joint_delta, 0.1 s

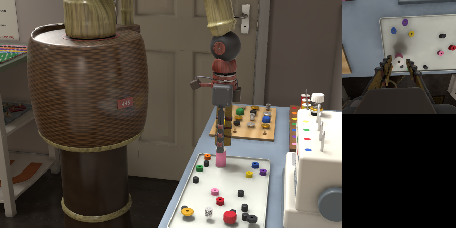R joints -16 27 48 91 -1 14 -17, 483 131 80, 0 -1 -100, 56 -83 0, 44. Torso joints 363. Base. Camera 1300 -800 608, -70 63 -34, 67 74 -1

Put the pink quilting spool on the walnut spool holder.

R500520506486498487502500 B500500500
